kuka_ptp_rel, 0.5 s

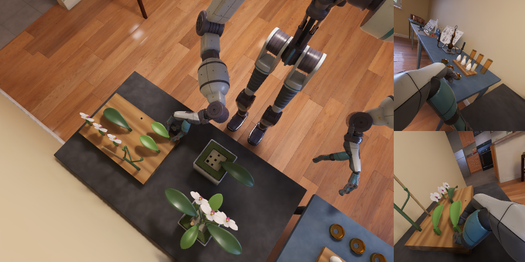R joints 11 26 -40 103 -41 -89 158, 581 -246 66, 81 -7 -57, -9 -100 0, 12, tips 22 35 153, 23 81 155, 9 54 93. L joints -44 62 -10 130 -42 -60 172, 342 422 131, 74 -27 -62, -34 -94 0, 119, tips 21 22 147, 30 -138 149, 6 -138 150. Torso joints 566. Base. Camera 786 56 1147, -26 -19 -95, -59 81 0

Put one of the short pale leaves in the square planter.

R: PTP_REL {A1 0.53, A2 -0.45, A3 0.18, A4 -1.42, A5 0.06, A6 0.84, A7 0.18}
R: GRIP(12.5)
